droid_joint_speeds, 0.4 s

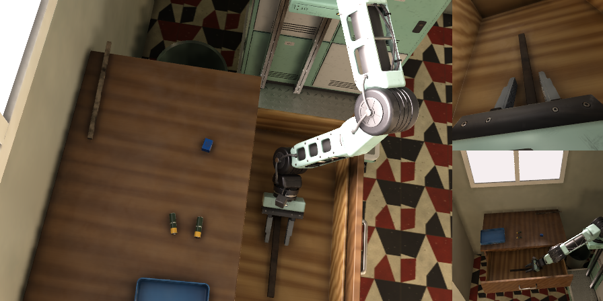R joints -24 99 -24 95 8 -62 -148, 769 -126 545, 82 0 -57, 0 -100 0, 44. Torso joints 655. Camera 1113 -328 1946, -38 2 -92, -13 99 8

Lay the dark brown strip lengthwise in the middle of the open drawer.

[-0.03, -0.11, -0.03, 0.15, -0.04, -0.03, 0.03, 0.60, 0.000]
